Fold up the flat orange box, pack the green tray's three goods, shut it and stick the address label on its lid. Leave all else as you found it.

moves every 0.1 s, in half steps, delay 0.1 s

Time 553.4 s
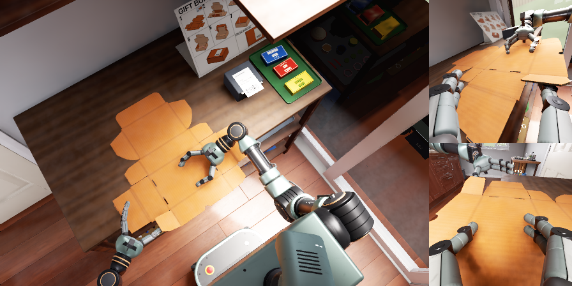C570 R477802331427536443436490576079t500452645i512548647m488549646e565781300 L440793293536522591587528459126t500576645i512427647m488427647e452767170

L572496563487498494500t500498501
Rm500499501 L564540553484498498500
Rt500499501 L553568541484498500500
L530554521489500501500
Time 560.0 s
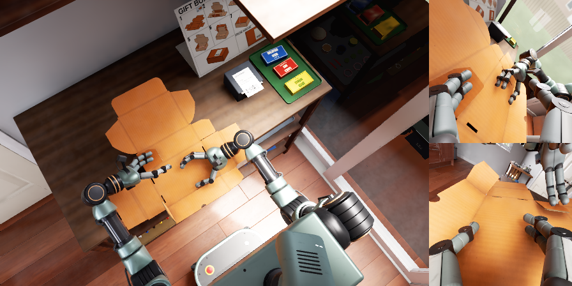C570 R478800329419535453442454567077t500454645i512547647m488551647e570784292 L451779335573538557567444452099t500559646i512443647m488444647e453775240

Rt500498500 L478480484498502491500m500498500
L456458465501504482500m500497500
L434468461504506478500m500497500
Rt500498500 L424496469504506478500
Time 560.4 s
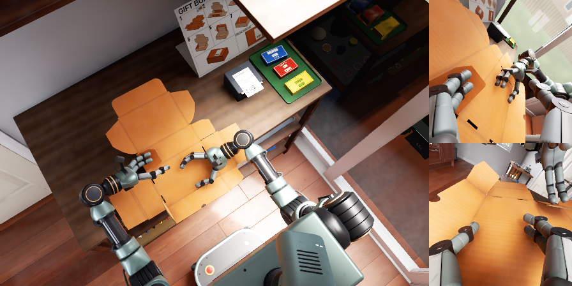C570 R478800329419535453442454567077t500454645i512547647m488550646e570784292 L445774330577532556562439450100t500559646i512442647m488442647e444772236

L430528489505506483500m500499500
L440552508508506486500m500501500
L461572514506504491500
L486586513503502497500
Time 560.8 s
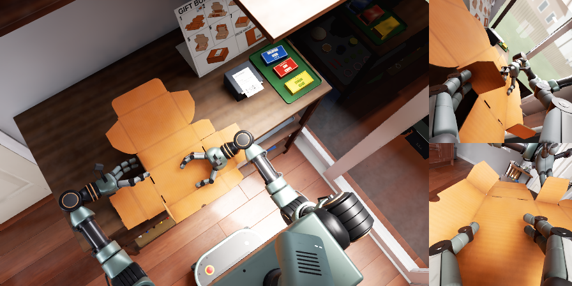C570 R478800329419535454442454567077t500454645i512547647m488549646e570784292 L431780328582520553551435444100t500559646i512442647m488442647e437766240

Rt500498501 L525572523
L561536544
L559510541
L531502523
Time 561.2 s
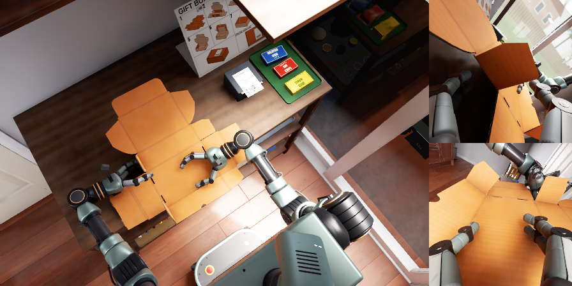C570 R478800329419535453442454567077t500454645i512547647m488549646e570784292 L439791334583518553550435443100t500559646i512442647m488442647e442767245

hold
hold
hold
hold
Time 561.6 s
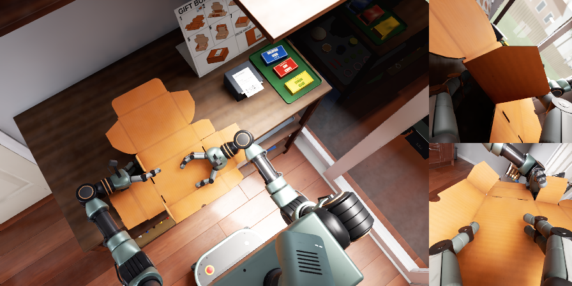C570 R478800329419535453442454567077t500454645i512547647m488549646e570784292 L441791335583519553551435444100t500559646i512442647m488442647e443767245

R495526509494506492500 L499496498500506500500t500505500i500494500m500495500
R493526511481510485500 L502492492502514501500t500514500i500487500m500487500
R493528511477508479500 L506486487502518501500t500518497i500479496m500479496
R492528508477506479500 L511480482502518501500t500521492i500476490m500475490
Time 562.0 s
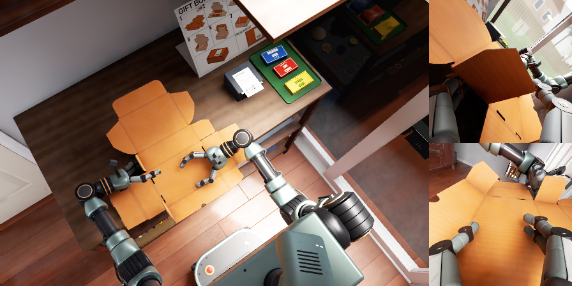C570 R478801330420535451441466573077t500453645i512547647m488549646e569783294 L441790334586519548547436440120t500569646i512432647m488432647e442765247

R495528505473506476500 L514478481503518503500t500524486i500471482m500473485
R497528503470506473500 L513480483505518504500t500524483i500472479m500476485
R498526499479506480500 L503484480517518507500t500517487i500480483
L495490472528516510500i500487487
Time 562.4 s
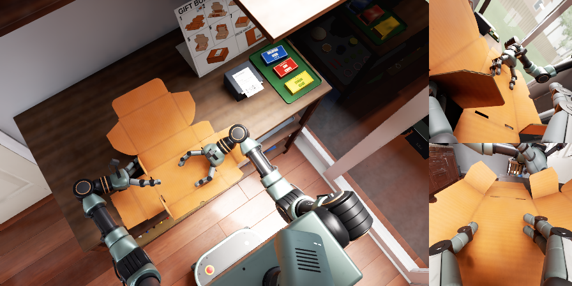C570 R476802332424536446439489578078t500452646i512547647m488547646e566782298 L444787329591519536540437433126t500597630i512397628m488402631e441765248

L499502456535514509500t500503497
L510512449537512508500i500501501
L517522453537508508500i500503503
R503520497 L522530458537506510500i500505505
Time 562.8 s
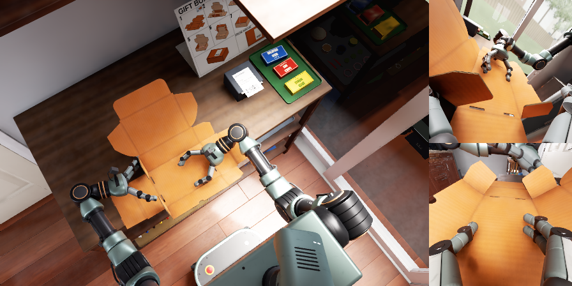C570 R476802331424536446439490579078t500452646i512547647m488547646e566782298 L444788321593517533537459417126t500602626i512387618m488397628e442769241

L524536467533506515500i500506506
L524540473530504519500i500508507m500502502
L519544484527504522500i500509507
L515546492525502523500i500511508m500503502
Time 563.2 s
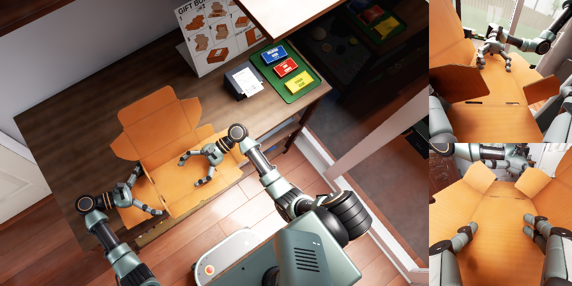C570 R476802331424536446439490579078t500452646i512547647m488547646e566782298 L447795315591520537540486409126t500602626i512388619m488396627e445774234

L514542502522498525500i500512508
L514536508518492524500i500513509m500501501
L521526514510482517500i500512507m500499499
L526514519502476509500i500511506
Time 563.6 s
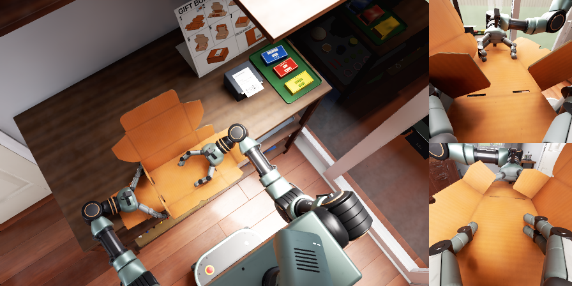C570 R476802331424536446439490579078t500452646i512547647m488547646e566782298 L447801316585528545545507411126t500602626i512390621m488399629e448776229

L520496510494484500500
L510478503489494493500i500495494m500499499
L504468501487498488500i500491493
L499464502488500491500t500499501i500488491
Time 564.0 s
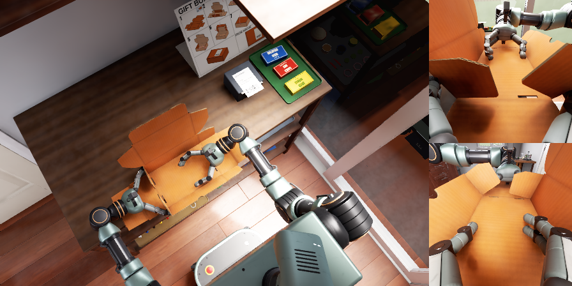C570 R476802331424536446439490579078t500451646i512547647m488546646e566782298 L449801318579530554555505417126t500603625i512408634m488399630e452779224

L499474502491500494500i500488490
Li500488490
Lt500498501i500488490
Li500488489
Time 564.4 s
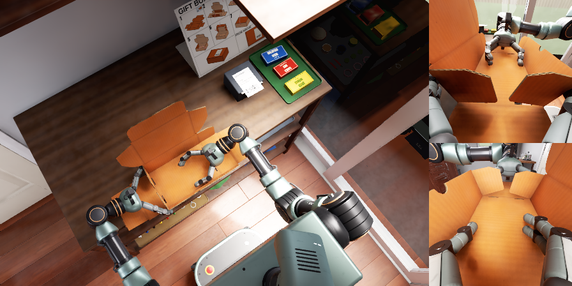C570 R476802331424536446439490579078t500451646i512547647m488546646e566782298 L449797318580529553555499417126t500603625i512401631m488399630e451778224

hold
Li500492492
Li500496496m500505503
Li500499499m500513508
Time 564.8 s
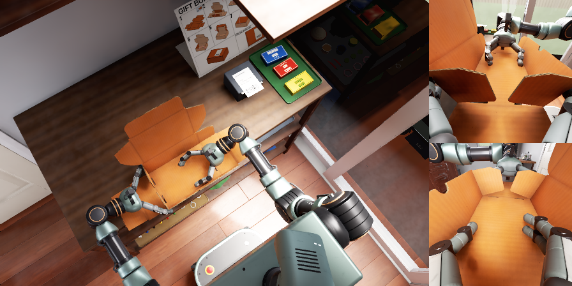C570 R476802331424536446439490579078t500451646i512547647m488546646e566782298 L449797318580529553555499417126t500602625i512397628m488399630e451778224

Li500501501m500513508
Lt500500501m500512508
Lt500496504i500505504m500500501
Lt500486510i500512509m500506504
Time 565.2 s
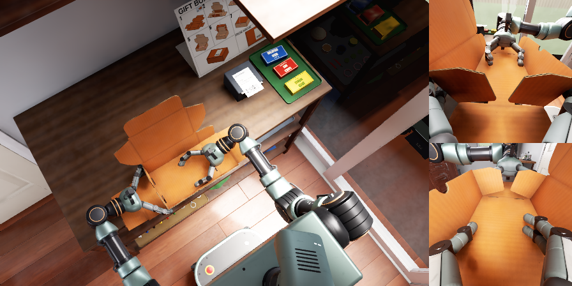C570 R476802331424536446439490579078t500451646i512547647m488546646e566782298 L449797318580529553555500417126t500603625i512397628m488408635e451778224

Lt500476514i500518512m500515507
Lt500476514i500518512m500518508
Lt500475513i500519510m500520508
Lt500477512i500513507m500518507
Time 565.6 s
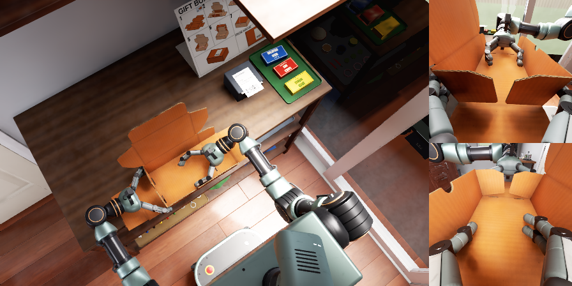C570 R476802331424536446439490579079t500450646i512547647m488545646e566782298 L449796317580529552555499416126t500593632i512409636m488415639e451778224

Lt500475512i500511505m500520508
Lt500476512m500519508
Lt500476511i500506502m500520508
Lt500476511m500521508
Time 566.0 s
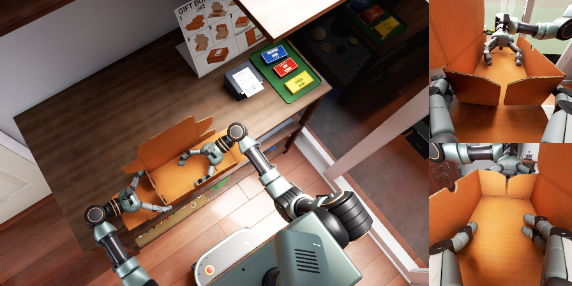C570 R476802332425536445438490578076t500452646i512547647m488544646e565782299 L448796317581529552554499416126t500588635i512418641m488420641e450778225

Lt500475511i500505502m500522508
hold
Lt500475511m500523508
Rt500502499i500497500 Lt500474511i500505502m500524508
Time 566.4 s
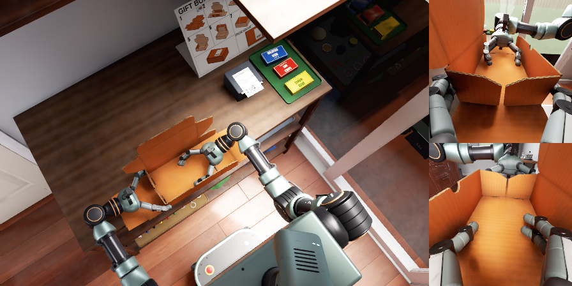C570 R476802332425536445438490578075t500452646i512547647m488543646e565782299 L448796317581529551554499416126t500587637i512420641m488421642e450778225

R519508505t500510499i500491500m500498501 L509506506m500525508
R542486528495506495500t500520497i500483499m500490501 L507508506
R566476553493508496500t500529493i500475496m500478498 Lt500473510m500526508
R580476570492510500500t500529491i500474494m500474495
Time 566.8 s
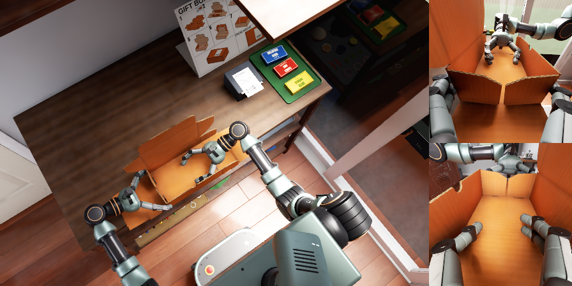C570 R481800336425537445439492579051t500468644i512535646m488538646e572781303 L449796317581528551554499416126t500587637i512420641m488421642e451778225

R587486576491510502500t500524491i500477494m500476494 Lt500475510i500503501
R585490575491510504500t500517495i500482496m500481496 L501508498
R585490577491508504500t500487508i500508505m500506504 Lt500477509i500502501
R583492577491508502500t500481510m500511505 Lt500480508i500499500m500522508
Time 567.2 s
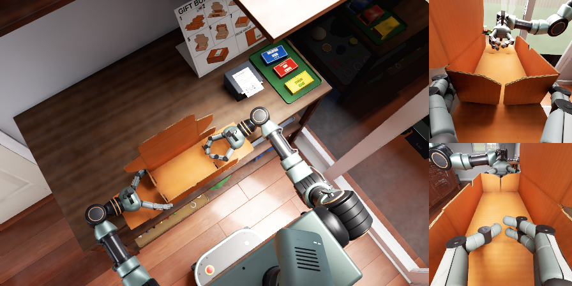C570 R497797350421533448444496583000t500495636i512510640m488512641e584778312 L449796318580529552555499416126t500586638i512419641m488420642e451778225

R554494552494506500500t500482507m500511504 Lt500484507i500497499m500520507
R521496520 Lt500486506i500497498m500522507
Lt500487506i500497498
Lt500486506i500511505m500520507
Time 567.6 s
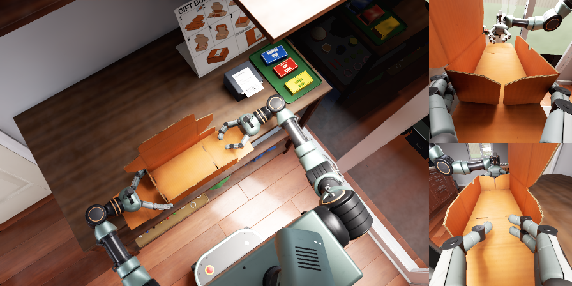C570 R509796361419530450447500585029t500476645i512522646m488523646e592773319 L449796318580529553555499417126t500587638i512416639m488420642e451778224

R501498498 L499498498500500500500
Lt500485507i500511505m500520507
L501500498i500508503
hold
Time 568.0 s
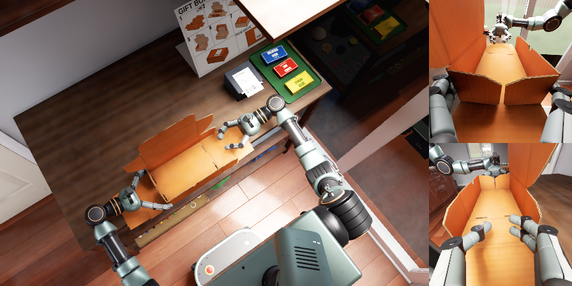C570 R509796361419530450447500585030t500476645i512522646m488523646e592773319 L448796318580529553555499417126t500588637i512421642m488421643e451778224

hold
R503498511506500491500 Lt500479509i500514505m500524507
R506498524511498482500 Lt500486507i500509504m500518507
R500496537512498480500 Lt500493504i500504502m500512505
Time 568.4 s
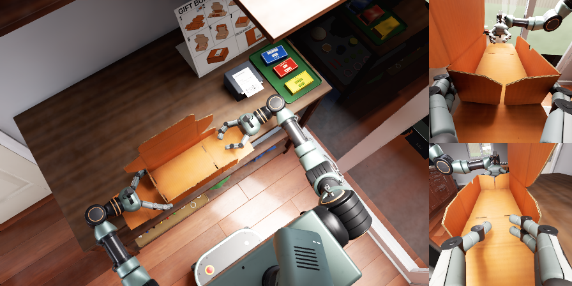C570 R509796363420535451447499585030t500476645i512522646m488523646e591772321 L449796318580529553555499417126t500588637i512422642m488422643e451778224

R494498544509500482500 Lt500495503i500500501m500507503
R484498550507500489500 Lt500497502i500497499m500504502
R475498545 Lt500495503i500499500
R451498513 Lt500491505i500506502m500509503
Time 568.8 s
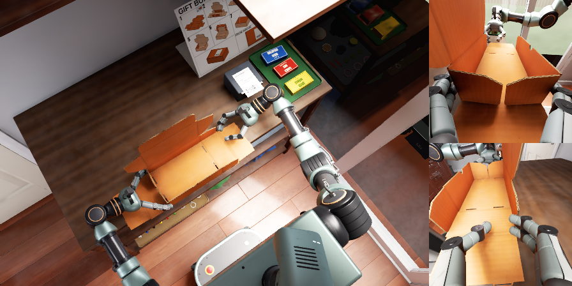C570 R507796373425545452446500584030t500476645i512522646m488523646e583768329 L449796318580529553555499417126t500590636i512419642m488420643e451778224

R435498472500500500500 Lt500486507i500512505m500513505
R466498443
R507500429497502503500 Lt500485507i500512504m500514505
R514502425493502511500 Lt500486507i500512505m500513505
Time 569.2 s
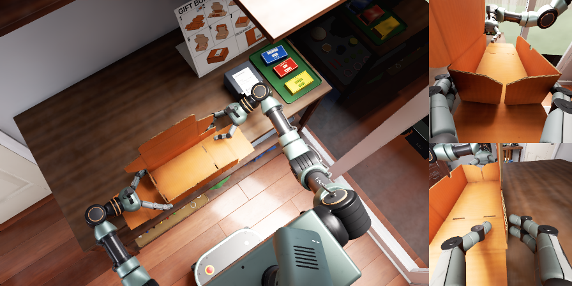C570 R499796367425545452447500585030t500476645i512523646m488523646e581773322 L448796318580528553555499417126t500589637i512422643m488422643e451778224

R495502426489502516500 Lt500489507i500507504m500510505
R468502429488502520500 Lt500490506i500503502m500507504
R449502436491502518500t500501500 Lt500491506i500501501m500505503
R434500447495514511500i500496500 Lt500491505i500499500m500504502
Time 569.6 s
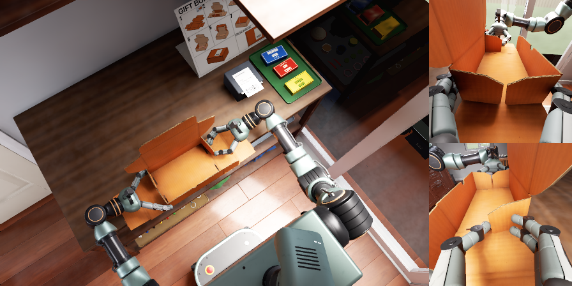C570 R496797352419533451448500586032t500475645i512525647m488523646e583779311 L449796317580529552555499416126t500590636i512422643m488422644e451778224

R427498463499528504500 Lt500492505i500499500m500504502
R421498472499532502500 Lt500493504i500499500m500504502
R419498478500528500500 Lt500494503m500504502
R446498485500518500500 Li500501500m500504502
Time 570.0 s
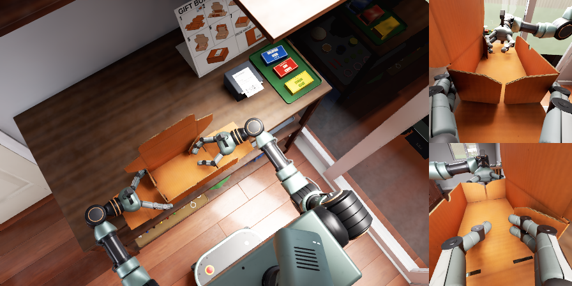C570 R480797345410529467465500594029t500476645i512521646m488523646e575783297 L449796318580529553555499417126t500588638i512418642m488419643e451778224

R486498496500504500500i500502500 Lt500496502i500501500
R541498511500484500500
R581498524500470500500 Li500499499m500497497
R599500533500468500500
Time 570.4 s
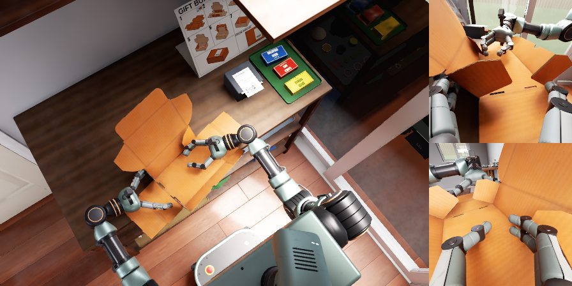C570 R478797344410529467466500594029t500476645i512522647m488523646e575783298 L448796318580529553555499417126t500584640i512418642m488422645e451778224

R598500537500472500500
R594498542500478500500 Li500499500
R591496546500482500500 Li500499500
R592496535500486500500
